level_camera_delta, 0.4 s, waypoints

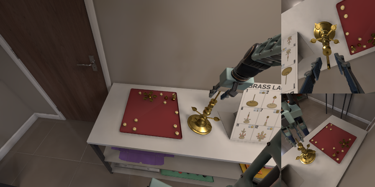R 403 443 441, 10 94 33, -96 0 29, 45. Camera 727, 0 70 71, 100 0 0

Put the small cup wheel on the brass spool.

R506493557500496500500
